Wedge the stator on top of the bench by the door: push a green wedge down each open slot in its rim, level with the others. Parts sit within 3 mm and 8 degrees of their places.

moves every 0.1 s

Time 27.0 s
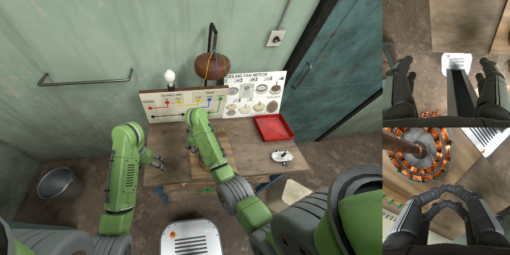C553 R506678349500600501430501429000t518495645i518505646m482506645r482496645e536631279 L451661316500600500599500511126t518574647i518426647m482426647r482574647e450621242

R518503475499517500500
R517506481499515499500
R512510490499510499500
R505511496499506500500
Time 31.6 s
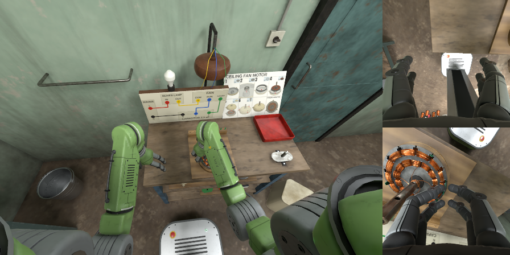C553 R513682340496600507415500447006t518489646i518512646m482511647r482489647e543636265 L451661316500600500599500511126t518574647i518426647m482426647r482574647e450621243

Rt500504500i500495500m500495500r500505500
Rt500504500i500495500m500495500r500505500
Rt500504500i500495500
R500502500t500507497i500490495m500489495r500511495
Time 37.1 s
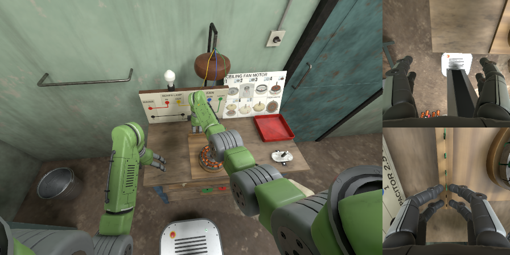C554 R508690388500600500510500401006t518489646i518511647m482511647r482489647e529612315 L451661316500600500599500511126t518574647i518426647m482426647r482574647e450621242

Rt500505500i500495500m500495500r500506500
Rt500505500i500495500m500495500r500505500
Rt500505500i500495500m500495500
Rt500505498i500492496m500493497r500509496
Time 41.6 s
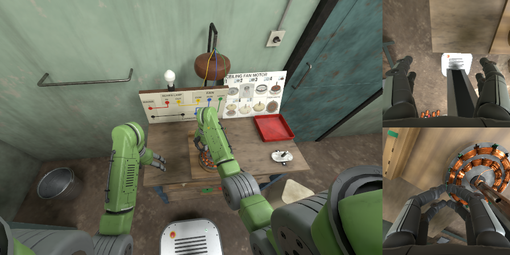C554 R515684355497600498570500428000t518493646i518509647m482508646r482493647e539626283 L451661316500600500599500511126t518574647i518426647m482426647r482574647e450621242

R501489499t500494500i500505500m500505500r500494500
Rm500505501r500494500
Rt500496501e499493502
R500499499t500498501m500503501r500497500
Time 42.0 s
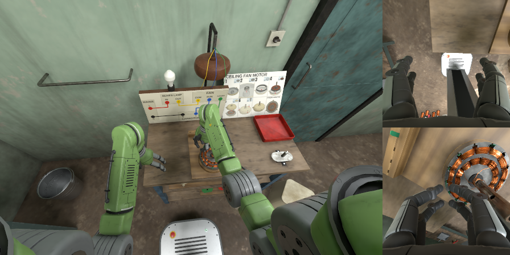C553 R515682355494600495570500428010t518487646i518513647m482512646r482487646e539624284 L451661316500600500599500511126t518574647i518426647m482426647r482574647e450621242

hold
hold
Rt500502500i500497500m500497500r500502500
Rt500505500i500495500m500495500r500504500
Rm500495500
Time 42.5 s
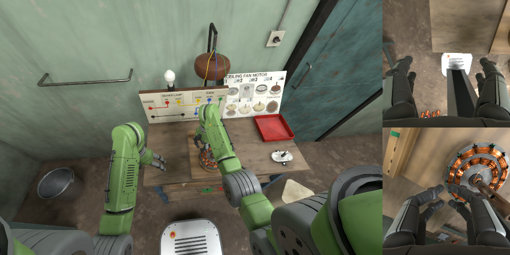C554 R515681355494600495570500428005t518489647i518511647m482511647r482488646e539624284 L451661316500600500599500511126t518574647i518426647m482426647r482574647e450621242

Rt500505500i500495500m500495500r500504500
Rt500505500i500495500m500495500r500504500
Rt500505500i500495500m500495500r500504500
R500500499r500504500
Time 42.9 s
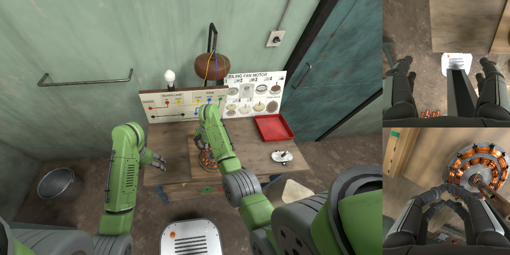C554 R515681355494600495570500428000t518494647i518507647m482506647r482492647e539624284 L451661316500600500599500511126t518574647i518426647m482426647r482574647e450621242

R500503499t500504498i500494497m500494497r500505498
R499505499t500505498i500492497m500493497r500506498
R499504499
Rt500506498i500491496m500490496r500509496
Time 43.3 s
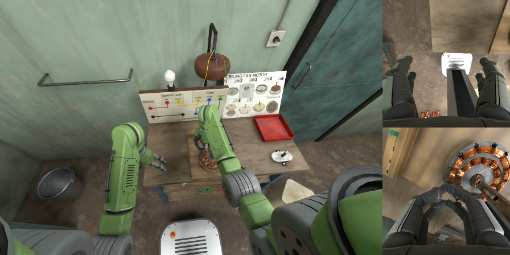C553 R515683356494600495570500428000t518497646i518504646m482505647r482493647e539624285 L451661316500600500599500511126t518574647i518426647m482426647r482574647e450621243

hold
R501502499499500501500
hold
hold
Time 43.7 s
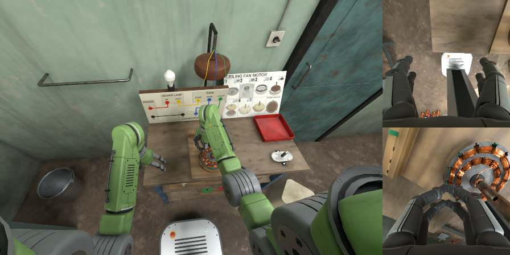C553 R515683356493600495570501428000t518496646i518504646m482505647r482493647e539624285 L451661316500600500599500511126t518574647i518426647m482426647r482574647e450621243

R500505498
R501509497
R501512497
R501514497
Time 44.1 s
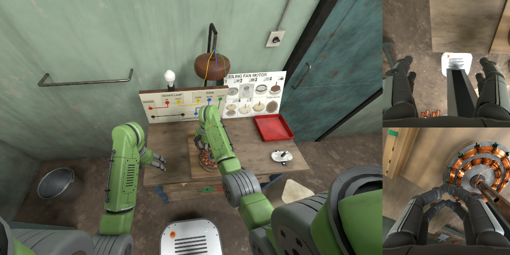C553 R515683357494600496570501428000t518496646i518504645m482505647r482493647e539625286 L451661317500600500599500511126t518574647i518426647m482426647r482574647e450621244

R501513497
hold
hold
hold
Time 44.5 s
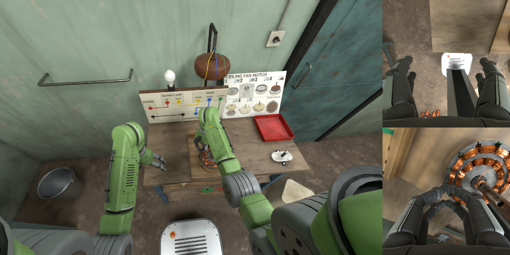C553 R515685356494600495570501428000t518496646i518504645m482505647r482493647e539625284 L451661316500600500599500511126t518574647i518426647m482426647r482574647e450621243

R500508498
R500511497
R500514497
R501514497
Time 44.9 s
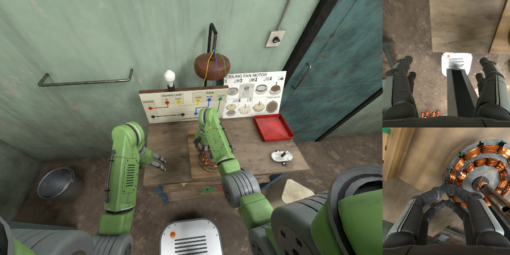C553 R515687356494600495570501428000t518496647i518503644m482505647r482493647e539626285 L451661317500600500599500511126t518574647i518426647m482426647r482574647e450621243

R501513496
hold
hold
R501505499t500505497i500495499m500493496r500508496
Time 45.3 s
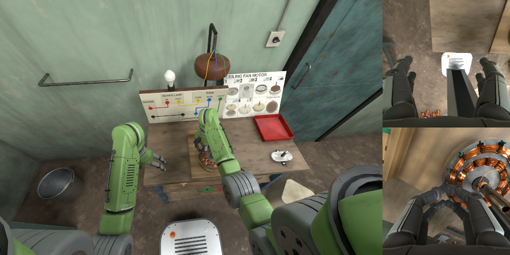C553 R515687356494600496570501428000t518495647i518503644m482504646r482492647e539626285 L451661317500600500599500511126t518574647i518426647m482426647r482574647e450621244

R500498501498500500500t500499498i500501501m500500498r500502498
R499492503499502500500t500493500i500509502m500508500r500496500
R499486506500505500500t500490501i500511502m500510501r500493501
R497485515501510499500m500508501r500494501
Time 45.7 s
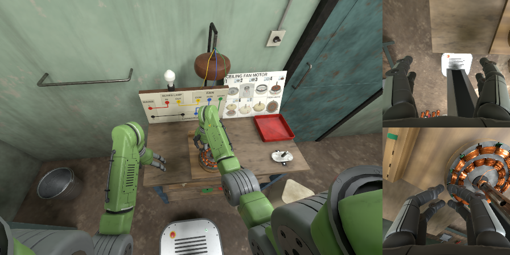C554 R514685357494600495567500426004t518489647i518509646m482510646r482490646e539625285 L451661316500600500599500511126t518574647i518426647m482426647r482574647e450621242

R496488525501515498500
R496494532501518498500r500498500
R498498535501518499500
R500500536502518499500
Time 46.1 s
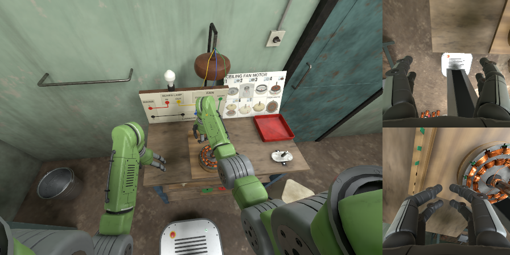C553 R513682371496600497546499411013t518485647i518514647m482514647r482486647e536621297 L451661316500600500599500511126t518574647i518426647m482426647r482574647e450621242

R501500536502518499500
R503501534502519498500
R504502532501518498500
R504507526501516498500
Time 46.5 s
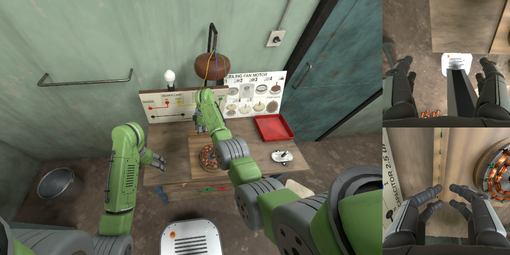C554 R514683385498600499521499402013t518485647i518514647m482514647r482485647e534615309 L451661316500600500599500511126t518574647i518426647m482426647r482574647e450621242

R503512518502513499500
R502515508502509499500
R501513502501505499500
R500508499
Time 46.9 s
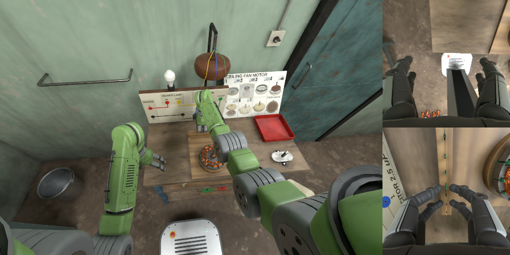C554 R515689389500600500510500401013t518485647i518514647m482514647r482485647e533613314 L451661316500600500599500511126t518574647i518426647m482426647r482574647e450621242

hold
hold
hold
Rt500506500i500495500m500494500r500506500
hold
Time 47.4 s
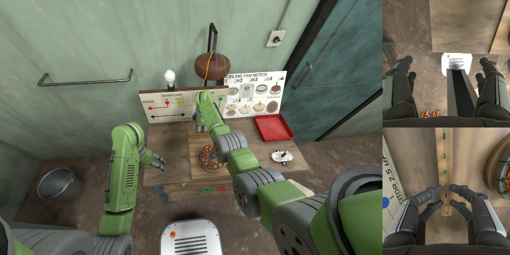C554 R515689389500600500510500401011t518486647i518513647m482514647r482486647e533613315 L451661316500600500599500511126t518574647i518426647m482426647r482574647e450621242

Rt500506500i500495500m500494500
Rt500506500i500495500m500494500r500506500
R501494498i500495500m500495500r500505500
R501485498t500506498i500492497m500492497r500508497
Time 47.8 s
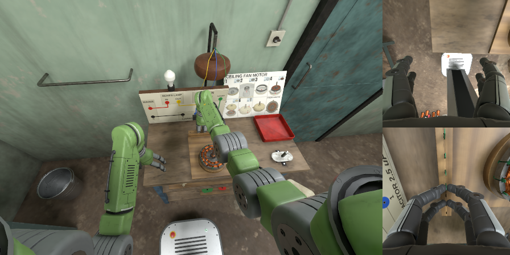C554 R515688389500600500510500401000t518494648i518508647m482507647r482493647e533613314 L451661316500600500599500511126t518574647i518426647m482426647r482574647e450621242

R499479496500502499500t500515491i500477487m500478487r500522487
R495477490500505499500t500525483i500465475m500466475r500534475
R490482480500509500500t500527481i500463472m500463471r500537472
R486487468500511500500t500526483i500463473m500463473
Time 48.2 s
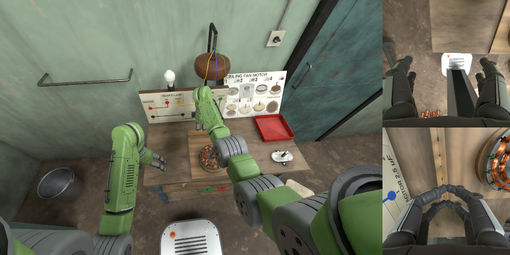C554 R513680385500600501504501400000t518496646i518506646m482504646r482495645e532615310 L451661316500600500599500511126t518574647i518426647m482426647r482574647e450621242

R484493459499513500500
R484497454499514500500
R487500452499515500500
R492501451499514500500
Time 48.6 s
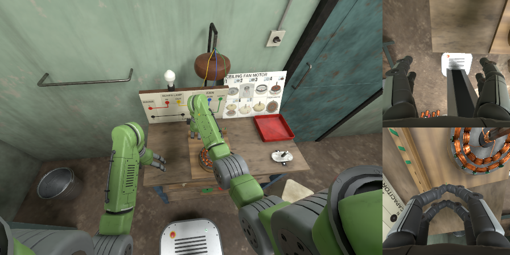C554 R507678370500600501487501401000t518496646i518506646m482504646r482495645e533623295 L451661316500600500599500511126t518574647i518426647m482426647r482574647e450621242

R498501450499514500500
R502501450499514500500
R507500451499514500500
R510500453499514500500
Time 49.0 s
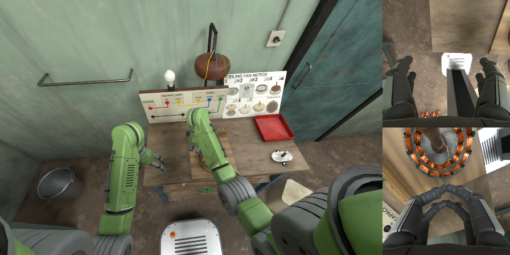C554 R507678348500600501465501406000t518496646i518506646m482504646r482495645e537629278 L451661316500600500599500511126t518574647i518426647m482426647r482574647e450621242

R513501459499513500500
R514501468499510500500
R517503478499508500500
R519505487499507499500
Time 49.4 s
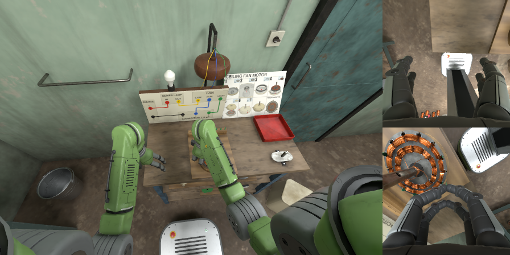C553 R512678336500600501452501412000t518496646i518506646m482504646r482495645e542632265 L451661316500600500599500511126t518574647i518426647m482426647r482574647e450621243

R516508494499506499500
R509510497499504500500e503499495 Le500501500
R503509499500502500500
hold
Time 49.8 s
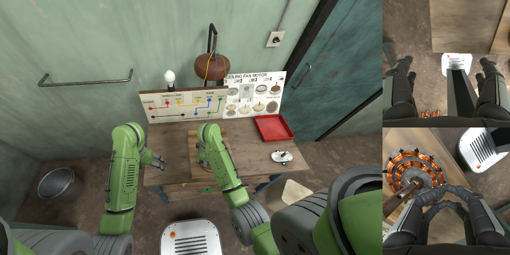C553 R517683333500600500446500416000t518496646i518506646m482504646r482495645e544633262 L451662316500600500599500511126t518574647i518426647m482426647r482574647e450622243

hold
hold
hold
R501502499
R501504499
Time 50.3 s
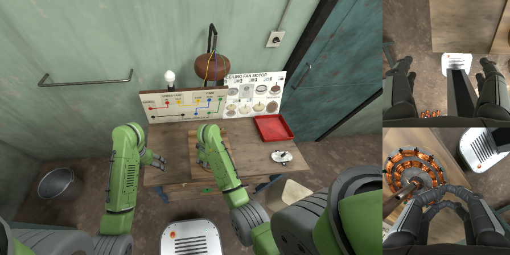C553 R517683333500600500446501416000t518496646i518506646m482504646r482495645e544633262 L451662316500600500599500511126t518574647i518426647m482426647r482574647e450621243

R500503499500499500500
hold
hold
hold
R501500500
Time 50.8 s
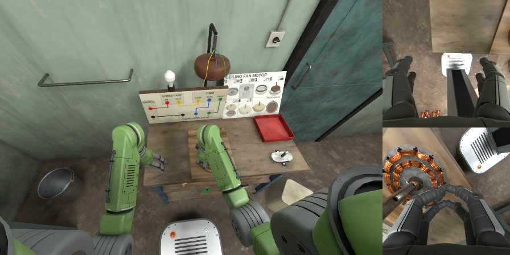C553 R517684333500600500447500415000t518496646i518506646m482504646r482495645e544634262 L451662316500600500599500511126t518574647i518426647m482426647r482574647e450621243

R501502500
R501503500
R500504499
R500505499
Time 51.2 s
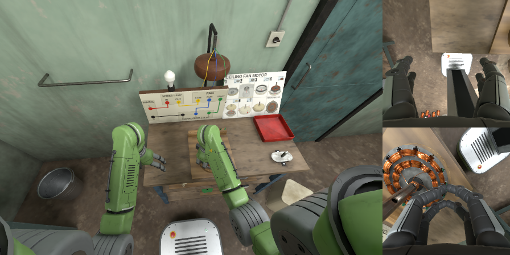C553 R517685334500600500446500416000t518496646i518506646m482504646r482495645e544634262 L451662316500600500599500511126t518574647i518426647m482426647r482574647e450621243

R501507498
hold
hold
hold
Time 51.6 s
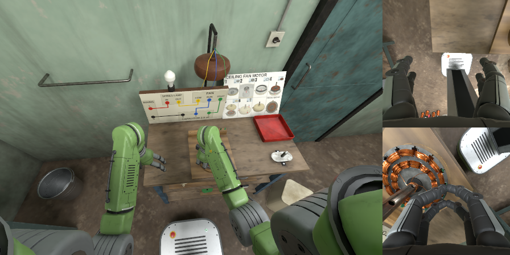C553 R517686334501600500447501416000t518496646i518506646m482504646r482495645e544634263 L451662317500600500599500511126t518574647i518426647m482426647r482574647e450622243

R500501499t500513493i500479489m500480489r500520489
R500499499t500499500i500499500m500499500r500501500
R501498499501500502500i500501500m500501500r500499500
R501497499502500503500t500499500i500501500m500501500r500499500
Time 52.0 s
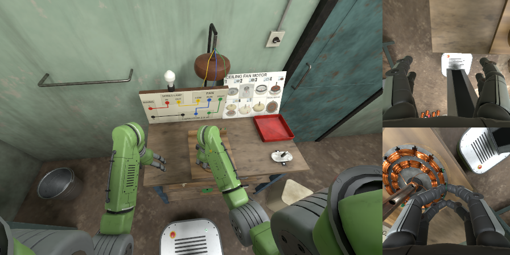C553 R517686334500600501446500416000t518494646i518508646m482506647r482493646e544634262 L451662316500600500599500511126t518574647i518426647m482426647r482574647e450621243

R501491498503500505500t500499499i500502499m500501499r500499499
R501486498504500506500t500498499i500502499m500502499r500498499
R501488499t500494500i500506500m500506500r500495500
Ri500504501r500495501
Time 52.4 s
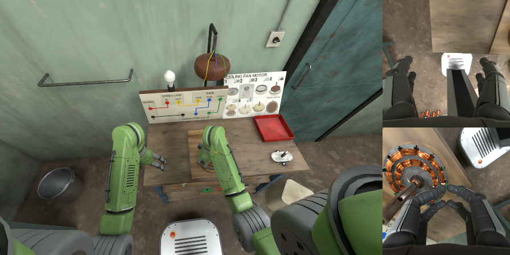C553 R517682334493600505446500416002t518492645i518510646m482508646r482492646e546635259 L451662316500600500599500511126t518574647i518426647m482426647r482574647e450621243

Ri500503501m500505501r500495501
hold
Rt500499500i500501500
hold
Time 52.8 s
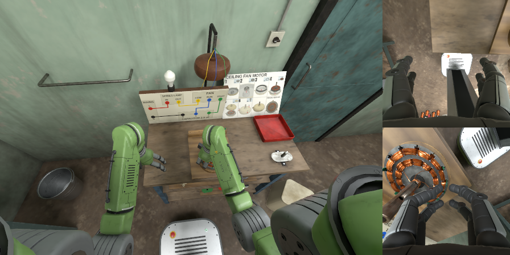C553 R517682334493600505446500416011t518487646i518514646m482513647r482486647e546634259 L451662316500600500599500511126t518574647i518426647m482426647r482574647e450621243

Rt500504500i500495500m500495500r500505500
Ri500495500
Rm500495500r500505500
Rt500504501i500495500m500495500r500505500
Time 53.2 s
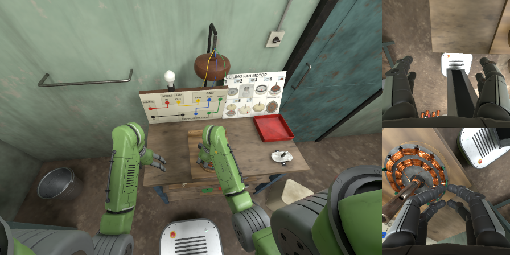C553 R517682334493600505446500416003t518491646i518509647m482509647r482491647e545634259 L451662316500600500599500511126t518574647i518426647m482426647r482574647e450621243

Rt500504501i500495500m500495500r500505500
Rt500504500
R500501498t500504498i500493497m500493497r500507497
R499503497t500514493i500480490m500479490r500520490
